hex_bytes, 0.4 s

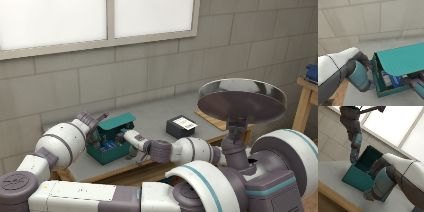R -119 888 1321, -43 77 47, -51 -63 58, 70, tips 21 13 153, 30 103 155, 6 103 154. L -259 870 1314, 30 91 28, 73 -3 -69, 43, tips 23 -29 152, 30 -91 154, 6 -94 154. Base. Camera 1784, 2 45 89, 100 -5 0

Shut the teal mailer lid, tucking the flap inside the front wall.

809863992BAE7FF809689800800800800800800800800800800800800800800800947800800800800800800800800800800800800
